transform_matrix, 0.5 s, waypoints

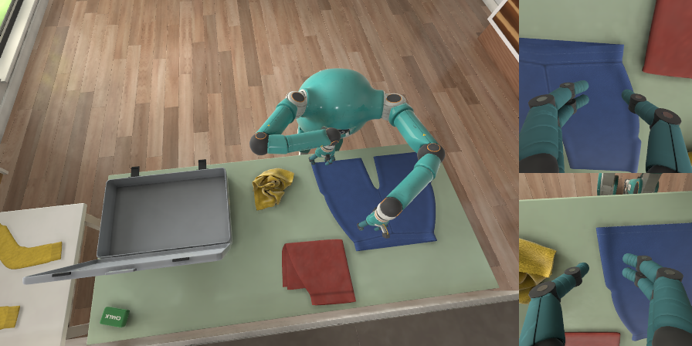R 320 -91 109, 0 1 -100, -16 99 1, 48, tips 0 -33 146, 12 33 147, -12 33 147. L 645 97 125, 9 3 -100, 16 -99 -1, 47, tips 0 32 146, 12 -32 147, -12 -32 147. Base. Camera 918 -380 1269, -42 -1 -91, -3 100 0
right matrix: -0.988 -0.156 0.001 0.320 -0.156 0.988 0.006 -0.091 -0.002 0.006 -1.000 0.109; gripper: 0.048; thumb: 0.000 -0.033 0.146; index: 0.012 0.033 0.147; middle: -0.012 0.033 0.147
left matrix: 0.984 0.157 0.086 0.645 0.155 -0.988 0.025 0.097 0.089 -0.011 -0.996 0.125; gripper: 0.047; thumb: 0.000 0.032 0.146; index: 0.012 -0.032 0.147; middle: -0.012 -0.032 0.147
base: 0.000 0.000 0.000

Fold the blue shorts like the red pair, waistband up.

right matrix: -0.988 -0.153 0.000 0.309 -0.153 0.988 0.006 -0.091 -0.001 0.005 -1.000 0.062; gripper: 0.045; thumb: 0.000 -0.032 0.146; index: 0.012 0.030 0.147; middle: -0.012 0.030 0.147
left matrix: 0.984 0.157 0.089 0.678 0.155 -0.988 0.025 0.081 0.092 -0.011 -0.996 0.063; gripper: 0.045; index: 0.012 -0.030 0.146; middle: -0.012 -0.030 0.146
